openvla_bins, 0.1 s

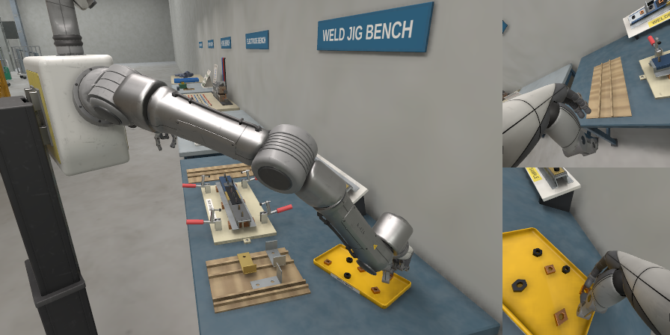R 390 308 899, 3 93 36, 67 -28 69, 4, tips 17 37 122, 18 66 123, 7 48 68, -11 46 61. L -424 -106 1600, 3 93 36, -72 27 -64, 50, tips 13 -18 134, 26 -83 136, 7 -84 136, -11 -44 71. Base. Camera 649, -3 -93 -36

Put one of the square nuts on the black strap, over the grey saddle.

117 122 137 129 123 125 0 128 128 128 128 128 128 128 128 128 128 128 128 128 128 128 128 128 128 122 128 128 128 128 128 128 128 128 128 128 128 128 128 128 128
